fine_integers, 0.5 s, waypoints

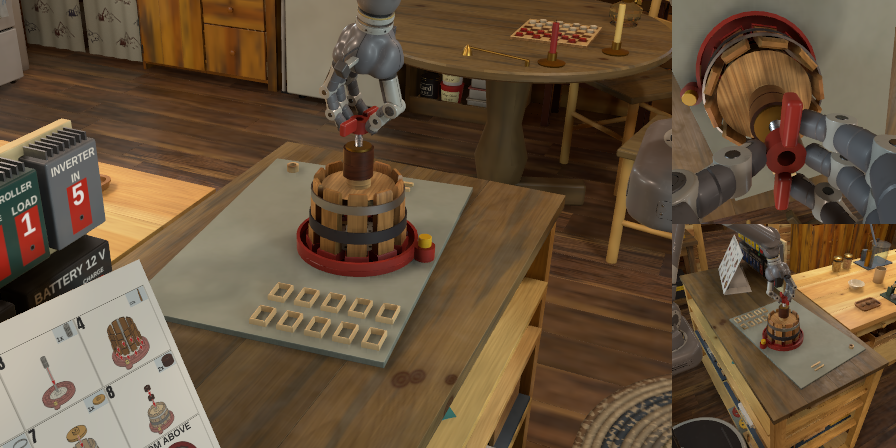R 621 75 267, 18 -18 -97, 96 -15 21, 28, tips 0 -25 175, 30 17 176, 0 26 179, -30 15 176. Base. Camera 78 1393 806, 36 -81 -46, -91 -41 1
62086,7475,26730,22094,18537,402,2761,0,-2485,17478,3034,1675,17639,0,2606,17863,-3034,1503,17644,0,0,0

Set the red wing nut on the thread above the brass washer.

62106,7484,25090,22215,18339,300,1264,0,-103,16433,3034,793,17304,0,596,17249,-3034,670,17361,2,2,-4
